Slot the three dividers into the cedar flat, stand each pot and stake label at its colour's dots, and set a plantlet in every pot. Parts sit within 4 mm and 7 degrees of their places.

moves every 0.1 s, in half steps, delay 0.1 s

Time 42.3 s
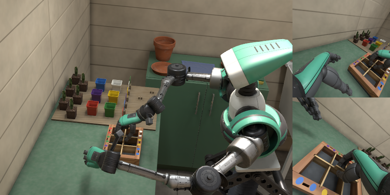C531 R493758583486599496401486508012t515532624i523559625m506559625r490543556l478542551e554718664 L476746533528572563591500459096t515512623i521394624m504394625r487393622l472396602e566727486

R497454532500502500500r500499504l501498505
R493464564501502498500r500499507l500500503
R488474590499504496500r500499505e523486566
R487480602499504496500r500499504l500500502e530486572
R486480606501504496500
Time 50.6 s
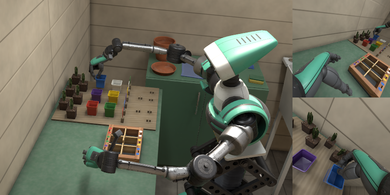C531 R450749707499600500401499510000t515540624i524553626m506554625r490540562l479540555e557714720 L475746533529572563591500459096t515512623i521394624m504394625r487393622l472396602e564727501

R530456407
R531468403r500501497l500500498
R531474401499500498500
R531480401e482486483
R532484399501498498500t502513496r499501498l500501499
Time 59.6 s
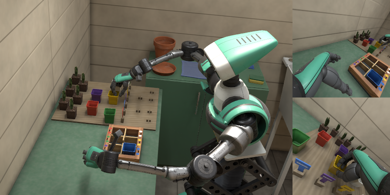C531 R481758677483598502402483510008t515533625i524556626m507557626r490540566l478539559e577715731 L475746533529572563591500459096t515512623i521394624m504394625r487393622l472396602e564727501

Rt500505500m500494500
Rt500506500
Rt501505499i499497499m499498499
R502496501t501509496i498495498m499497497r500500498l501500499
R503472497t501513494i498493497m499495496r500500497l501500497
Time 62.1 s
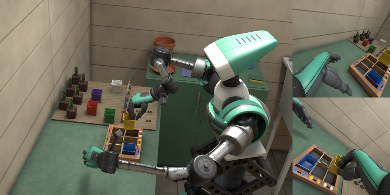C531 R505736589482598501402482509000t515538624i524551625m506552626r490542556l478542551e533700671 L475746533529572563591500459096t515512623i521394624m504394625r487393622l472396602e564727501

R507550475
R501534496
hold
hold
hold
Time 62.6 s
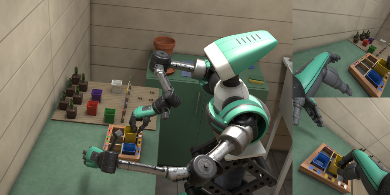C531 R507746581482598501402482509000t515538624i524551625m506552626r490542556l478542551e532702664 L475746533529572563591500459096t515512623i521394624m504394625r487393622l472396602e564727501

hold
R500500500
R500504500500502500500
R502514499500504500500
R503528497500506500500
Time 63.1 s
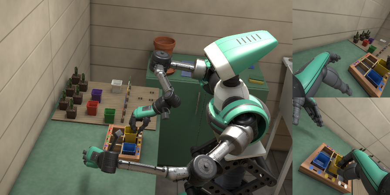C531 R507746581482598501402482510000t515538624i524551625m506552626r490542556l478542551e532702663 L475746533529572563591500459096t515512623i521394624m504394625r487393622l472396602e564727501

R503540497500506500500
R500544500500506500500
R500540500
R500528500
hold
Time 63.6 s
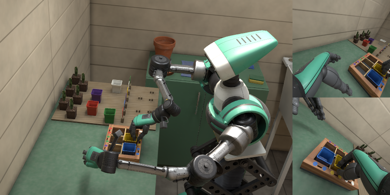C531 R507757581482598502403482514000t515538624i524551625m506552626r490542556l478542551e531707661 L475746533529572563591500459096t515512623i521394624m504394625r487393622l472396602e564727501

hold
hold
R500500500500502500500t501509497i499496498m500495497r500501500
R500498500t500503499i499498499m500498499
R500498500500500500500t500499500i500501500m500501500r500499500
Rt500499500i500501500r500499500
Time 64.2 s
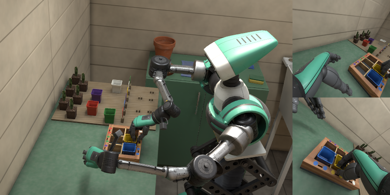C531 R507757581482598502403482515000t515537625i524552625m507553626r490543556l478542551e531708661 L475746533529572563591500459096t515512623i521394624m504394625r487393622l472396602e564727501

Rt500498500i500502500m500502500
Rt500498500i500502500m500503500
Rt500494500i500507500m500507500r500500501l500499501
R502496501t500489500i500513501m500511500r500498503
R501476502t501486500i500512500m500511500r500499506l501498505
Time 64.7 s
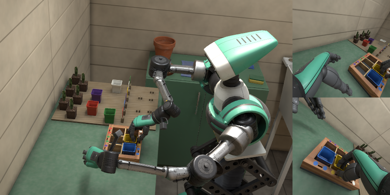C531 R507757581482598502403482515009t514534624i524557625m507559626r490542557l478541551e531708661 L475746533529572563591500459096t515512623i521394624m504394625r487393622l472396602e564727501

R497458512t501491500l501499503e502474515
R486458544501500498500t500499500r500500503l501499506
R477470577499500496500r500500502
R471480598t500503500r500500502l500499504
R470486604499498496500i499500500r500500502e520496609
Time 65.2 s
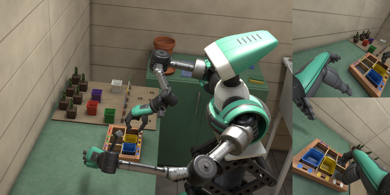C531 R504749592483599502402483514027t515525625i524567625m507568626r490540563l479539558e532704670 L475746533529572564591500459096t515512623i521394624m504394625r487393622l472396602e564727501

R470490604499498496500r500500502e529496605
R470492602502500494500r500500502e535504601
R470492602501500496500e542506596
R470494604499500496500e549506592
R469496606499500496500e557506588
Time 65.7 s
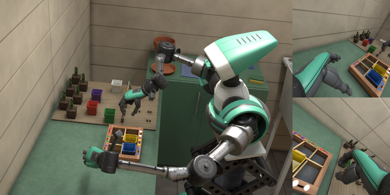C531 R496747620487599501402487513026t515526625i523567625m507568626r490540566l478539560e540704698 L475746533529572563591500459096t515512623i521394624m504394625r487393622l472396602e564727501

R470496604499498496500
R470496604501498496500
R470498604501500496500
R470498604499500496500
R470500604499500496500
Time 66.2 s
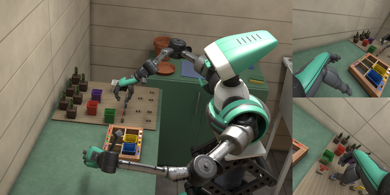C531 R487746651491600500401491512026t515526625i523567625m507568626r490540566l478539560e560708722 L475746533529572563591500459096t515512623i521394624m504394625r487393622l472396602e564727501

R470500604501500496500
R470500604501500496500e548500530
R470502604499500496500
R468502603499498496500
R468504603
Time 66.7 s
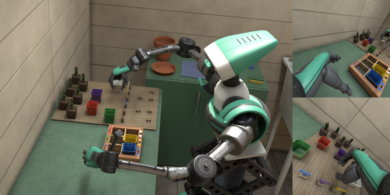C531 R480746677495600500401495512026t515526625i523567625m507568626r490540566l478539560e571709728 L475746533529572563591500459096t515512623i521394624m504394625r487393622l472396602e564727501

R470504604501500498500
R470508604501500496500
R471512600499500496500
R476520579
R485526554500500500500
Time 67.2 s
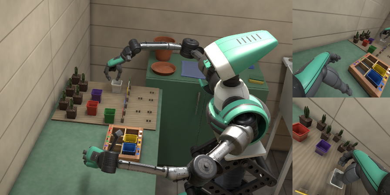C531 R473749704499600500401499511026t515526625i523567625m507568626r490540566l478539560e576711731 L475746533529572563591500459096t515512623i521394624m504394625r487393622l472396602e564727501

R493518525
hold
R500500500
hold
R500502500t500503500i500497500m500496500
R501510498t500506500i500495500m500494500
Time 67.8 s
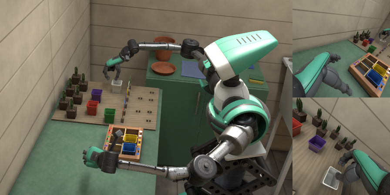C531 R471752709499600500401499511026t515526625i523567625m507568626r490540566l478539560e577712731 L475746533529572563591500459096t515512623i521394624m504394625r487393622l472396602e564727501

R501518496i500495500m500494500
R502524499t500505500i500494500m500494500
R501524498t500505500i500495500m500494500
R500520500t500505500i500494500m500494500
R500512500t500505500i500494500m500494500
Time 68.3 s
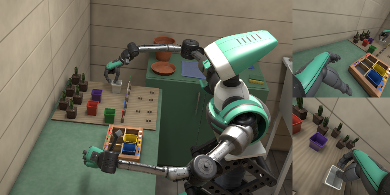C531 R471757708499600500401499511011t515533625i523559626m507559626r490540566l478539560e577713731 L475746533529572563591500459096t515512623i521394624m504394625r487393622l472396602e564727501

Rt500505500i500494500m500494500
Rt500505500i500494500m500495500
Rt500501499i500498499m500498499
Rt500506498i499497499m499497498r500500499
Rt501510496i499495497m499495497r500500497l501500498
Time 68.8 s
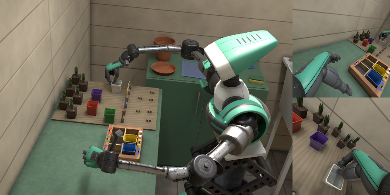C531 R471758708499600500401499511000t515538625i524553627m507553627r490540566l478539560e577713731 L475746533529572563591500459096t515512623i521394624m504394625r487393622l472396602e564727501

R501496498t502514495i499498498m499494497
R501474496i500499498r500500497l501501497
R503446488r500500497
R508430463500498500500i499497498l501500497e490480497
R515430436501498498500t501511496i499495498r500500497l500500498
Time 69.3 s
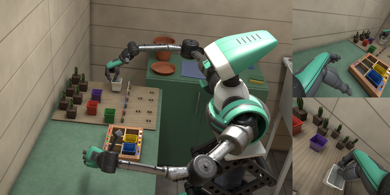C531 R471753707498600500401499511000t515539624i524553626m506552626r490540562l479540556e577712731 L475746533529572563591500459096t515512623i521394624m504394625r487393622l472396602e564727501

R520438418
R523450409r500501497l500500498
R522462402
R523470401r500501498l500501498
R524476399
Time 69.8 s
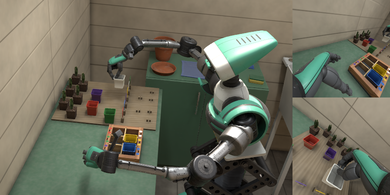C531 R477737683499600500401499510000t515539624i524553626m506552626r491541558l479539553e569707728 L475746533529572563591500459096t515512623i521394624m504394625r487393622l472396602e564727501

R524480397501498498500r499501498l500501499
R524484397e455476467
R524488397
R526490397499500498500i498494497r500501499l500501499
R526494397
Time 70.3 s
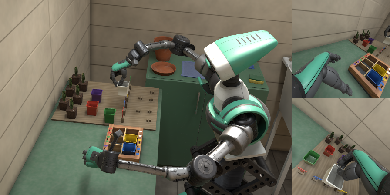C531 R482733658500600500400500509000t515539624i524553626m506552626r490542556l478541552e560703721 L475746533529572563591500459096t515512623i521394624m504394625r487393622l472396602e564727501

R524498397
R525500395501498498500e450478439
R525502395
R524506397
R524512399
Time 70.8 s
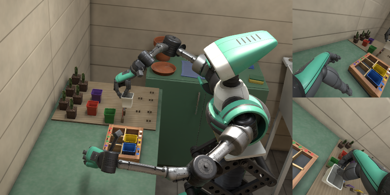C531 R489733630502600500400502509000t515539624i523553625m506552626r490543556l478542551e546698705 L475746533529572563591500459096t515512623i521394624m504394625r487393622l472396602e564727501

R524516399
R525526401e466496418
R523538409500498500500e473500424
R515546438e483508450
R508550469
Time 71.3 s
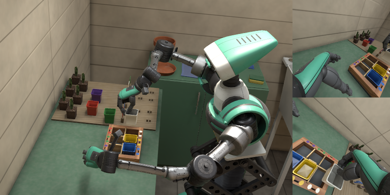C531 R495740601502600501400502508000t515539624i523553625m506552626r490543556l478542551e535698682 L475746533529572563591500459096t515512623i521394624m504394625r487393622l472396602e564727501

R503530490
R502512501
R501500502498500499500
hold
R501500498500500500500
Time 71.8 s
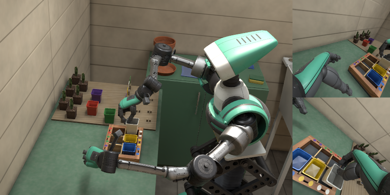C531 R495746599502600500400502508000t515539624i523553625m506552626r490543556l478542551e534700681 L475746533529572563591500459096t515512623i521394624m504394625r487393622l472396602e564727501

R502502499505498504500
R504508499509496506500t500510497i499494498
R505524497505496505500
R502542499501496502500
R500550500502494501500
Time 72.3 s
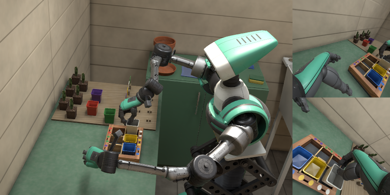C531 R496748598499600503400499506000t515539624i524553625m506552626r490543556l478542551e534700680 L475746533529572563591500459096t515512623i521394624m504394625r487393622l472396602e564727501

R500546500
R500528500499498502500
hold
R502500501
hold
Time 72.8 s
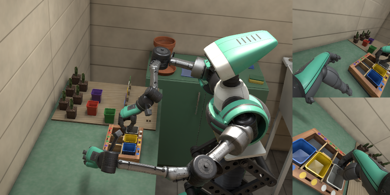C531 R496757598498600504400498503000t515539624i524553625m506552626r490543556l478542551e533705681 L475746533529572563591500459096t515512623i521394624m504394625r487393622l472396602e564727501

hold
R500500500
Rt500505498i499497499m500497498
R500498500t500501500i500500501m500499500
Rt500499500i500501500m500501500
Rt500498500i500502500m500502500
Rt500498500i500504500m500502500
Rt500497500i500503500m500503500
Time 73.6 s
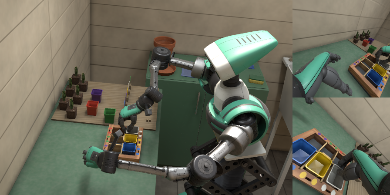C531 R496757598498600504400498503002t515537624i524554626m506554626r490543556l478542551e533705681 L475746533529572563591500459096t515512623i521394624m504394625r487393622l472396602e564727501

Rt500492500i500508500m500510500r500500503l500499503
Rt500490500i500511500m500512500r500499503
R500486500t500493500r500498507l501498506
R499464504t500496500i500505500m500505500r500499504e503480503
R485454523l500500503e509476521
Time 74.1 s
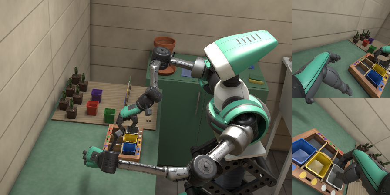C531 R496756598498600504400498503023t515527624i524566626m506566626r490541559l478540554e533704681 L475746533529572563591500459096t515512623i521394624m504394625r487393622l472396602e564727501

R467462553500502500500r500500502l500500502e515488545
R454474577498502499500e521496562
R447482589498502499500r500500502e525500567
R444486592498502499500r500500502l501500501e528506566
R444488591498502499500e528506557
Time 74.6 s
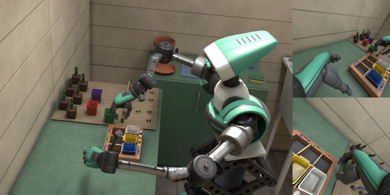C531 R487748613498600503400498504026t515526624i524567626m506567626r490541564l478539558e538701693 L475746533529572563591500459096t515512623i521394624m504394625r487393622l472396602e564727501

R444492591500502500500e528506551
R444494591500502500500r500499501e527504545
R444496591498504499500
R444498591
R444498591
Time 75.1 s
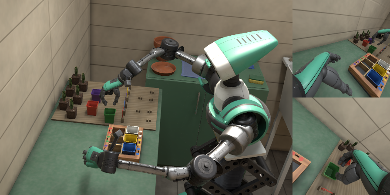C531 R472746638499600502400499506026t515526624i524567626m506567626r490540566l479539559e546703706 L475746533528572563591500459096t515512623i521394624m504394625r487393622l472396602e564727501

R444500592499504502500
R444502592
R444504591498502501500e509504513
R444504591498502501500e504504507
R445508589e499506502
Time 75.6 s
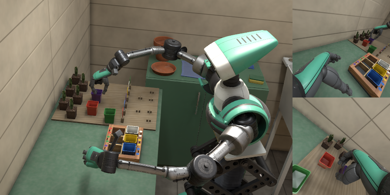C531 R457746663499600501400499509026t515526624i524567626m506567626r490540566l479539559e550706712 L475746533529572563591500459096t515512623i521394624m504394625r487393622l472396602e564727501

R452516576500502500500
R466526557500502500500
R481524532499502502500
R492512512
hold
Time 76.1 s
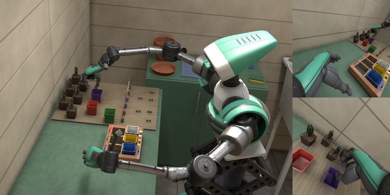C531 R446751680499600500401499510026t515526624i524567626m506567626r490540566l479539559e549708712 L475746533529572563591500459096t515512623i521394624m504394625r487393622l472396602e564727501

hold
hold
hold
R502510499t500505500i500494500m500494500
R503522497
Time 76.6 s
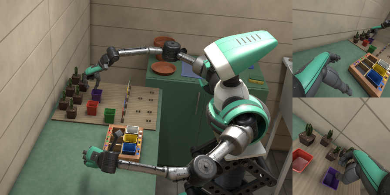C531 R446752681499600500401499511026t515526624i524567626m506567626r490540566l479539559e549709712 L475746533529572563591500459096t515512623i521394624m504394625r487393622l472396602e564727501

R503528497t500505500i500494500m500494500
R501526498t500504500i500493500m500494500
R500520500t500504500i500494500m500494500
R502512501t500504500i500493499m500494499
R502504501t500505500i500493499m500494499
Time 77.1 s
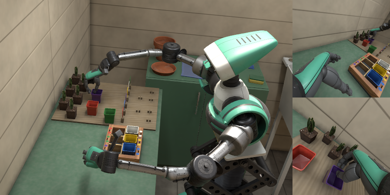C531 R446758680499600500401499511009t515533624i524557626m506558626r490540566l479539559e549711712 L475746533529572563591500459096t515512623i521394624m504394625r487393622l472396602e564727501

Rt500505500m500494500
Rt500505500m500496500
Rt500503499i499499499m500500499
R500500500t501507497i499498499m500498498r500501499l500500499
R500496500t501511496i498495498m499496497r500500497l500500497
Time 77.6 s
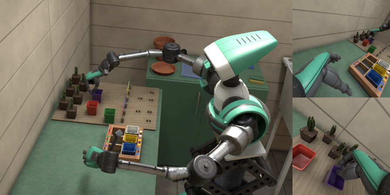C531 R446758680499600500401499511000t515537625i524552625m506553626r490540566l479539559e550711712 L475746533529572563591500459096t515512623i521394624m504394625r487393622l472396602e564727501

R501472496t501511496m499495497
R503444488i498494498r500500497
R510430463m500495498r500500497l501501498e494470490
R519430437l501501498e492466485
R525440416r500500497l501501498
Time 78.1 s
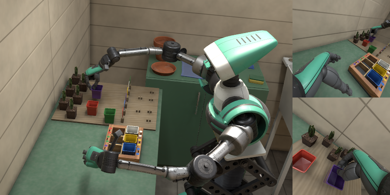C531 R448747675498600500401498510000t515538624i523552625m506552625r490540561l479540555e549706710 L475745533529572563591500459096t515512623i521394624m504394625r487393622l472396602e564727501

R528456406501500498500r500500497l500500498
R527466400
R527472400501498498500r500501498l500500498
R530480398e478478459
R530486396
